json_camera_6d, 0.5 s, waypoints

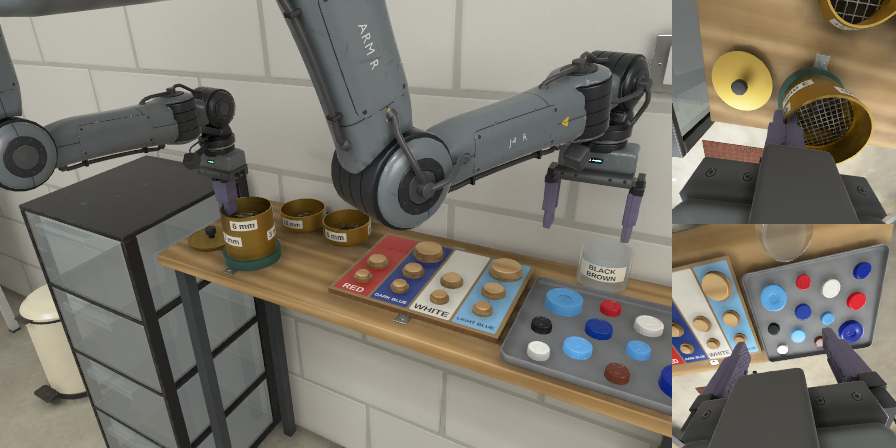R 368 0 771, 6 89 45, 84 19 -50, 94. L -221 -34 1079, 6 89 45, 85 19 -50, 4. Base. Camera 541, -6 -89 -45
{"right": {"position": [0.368, 0.000, 0.771], "rotation": [0.533, -0.409, 0.741, 0.844, 0.194, -0.500], "gripper": 0.094}, "left": {"position": [-0.221, -0.034, 1.079], "rotation": [0.529, -0.408, 0.744, 0.846, 0.193, -0.497], "gripper": 0.004}, "base": [0.000, 0.000, 0.000]}

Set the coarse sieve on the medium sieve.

{"right": {"position": [0.368, 0.000, 0.771], "rotation": [0.533, -0.409, 0.741, 0.844, 0.194, -0.500], "gripper": 0.094}, "left": {"position": [-0.221, -0.034, 1.078], "rotation": [0.529, -0.409, 0.744, 0.847, 0.193, -0.495], "gripper": 0.017}, "base": [0.000, 0.000, 0.000]}
